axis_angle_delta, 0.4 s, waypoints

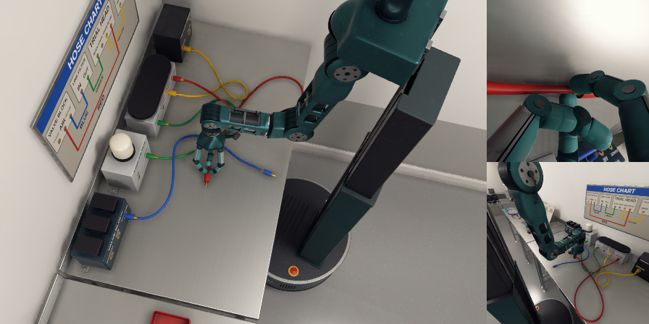R 348 203 10, -21 54 -82, -29 76 58, 18, tips 0 29 104, 10 6 149, -10 6 150. Base. Camera 5 755 1440, 16 -40 -90, -88 -47 5

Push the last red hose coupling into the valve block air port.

position: -1.3 3.2 4.2; rotation: 0.26 -0.28 -0.93 7.4; gripper: 0.3; thumb: 0.0 0.0 0.0; index: -1.5 -0.9 -1.1; middle: 1.6 -1.0 -1.1
base: 0.0 0.0 0.0
